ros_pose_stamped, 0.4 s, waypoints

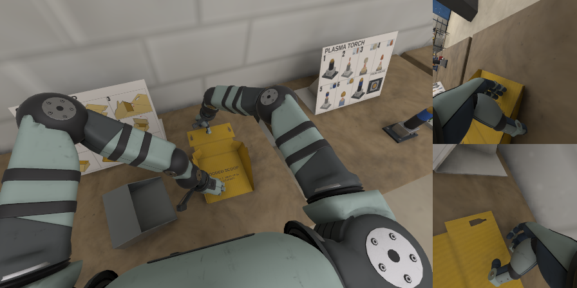R 605 -72 12, -25 -10 -96, 89 37 -27, 31, tips 13 9 91, 13 69 91, 5 36 63, -8 34 55. L 318 -29 27, 27 22 -94, 28 92 29, 72, tips 13 3 105, 18 -82 106, 3 -82 105, -11 -83 102. Base. Head -13 58. Camera 119 -16 666, 52 -12 -85, -23 -97 0
right_pose: {position: {x: 0.6049, y: -0.0716, z: 0.0121}, orientation: {x: -0.550, y: -0.824, z: 0.112, w: 0.077}}
right_gripper: {position: 0.0310}
right_thumb: {thumb_x: 0.0129, thumb_y: 0.0092, thumb_z: 0.0911}
right_index: {index_x: 0.0132, index_y: 0.0691, index_z: 0.0912}
right_middle: {middle_x: 0.0053, middle_y: 0.0364, middle_z: 0.0628}
right_ring: {ring_x: -0.0084, ring_y: 0.0342, ring_z: 0.0555}
left_pose: {position: {x: 0.3179, y: -0.0287, z: 0.0270}, orientation: {x: 0.159, y: 0.971, z: 0.130, w: 0.120}}
left_gripper: {position: 0.0722}
left_thumb: {thumb_x: 0.0126, thumb_y: 0.0031, thumb_z: 0.1045}
left_index: {index_x: 0.0177, index_y: -0.0817, index_z: 0.1056}
left_middle: {middle_x: 0.0033, middle_y: -0.0818, middle_z: 0.1050}
left_ring: {ring_x: -0.0106, ring_y: -0.0826, ring_z: 0.1020}
base: {forward: 0.0000, left: 0.0000, turn_left: 0.000}
head: {pan: -0.230, tilt: 1.010}

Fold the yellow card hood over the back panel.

right_pose: {position: {x: 0.5986, y: -0.0721, z: 0.0035}, orientation: {x: -0.550, y: -0.824, z: 0.112, w: 0.077}}
right_gripper: {position: 0.0309}
right_thumb: {thumb_x: 0.0128, thumb_y: 0.0091, thumb_z: 0.0910}
right_index: {index_x: 0.0132, index_y: 0.0692, index_z: 0.0912}
right_middle: {middle_x: 0.0054, middle_y: 0.0364, middle_z: 0.0629}
left_pose: {position: {x: 0.3217, y: -0.0235, z: 0.0180}, orientation: {x: 0.157, y: 0.968, z: 0.150, w: 0.124}}
left_gripper: {position: 0.0707}
left_thumb: {thumb_x: 0.0127, thumb_y: 0.0032, thumb_z: 0.1045}
left_index: {index_x: 0.0177, index_y: -0.0777, index_z: 0.1055}
left_middle: {middle_x: 0.0033, middle_y: -0.0819, middle_z: 0.1049}
left_ring: {ring_x: -0.0107, ring_y: -0.0833, ring_z: 0.1022}
base: {forward: -0.0002, left: 0.0000, turn_left: 0.000}
